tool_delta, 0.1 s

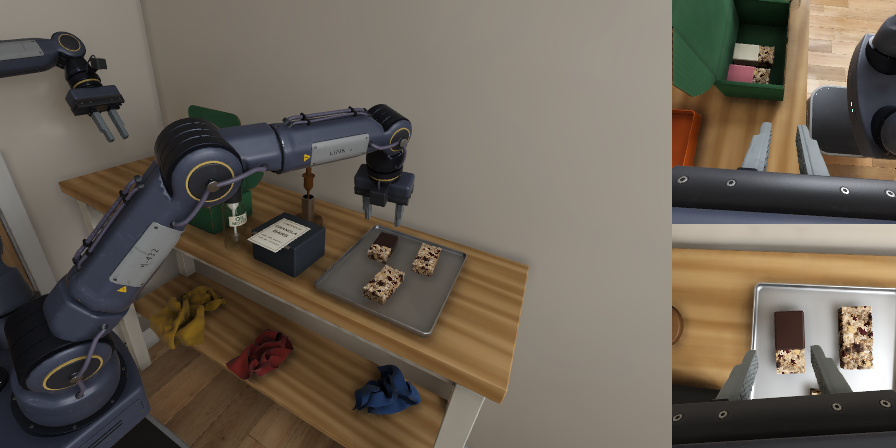R 124 357 675, 13 93 33, 92 1 -39, 56. L -548 273 889, 49 82 -29, -51 0 -86, 26. Base. Camera 460, 3 49 87, 100 -6 0

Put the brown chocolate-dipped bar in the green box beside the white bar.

R501510503500501499500 L500500500 B500500500
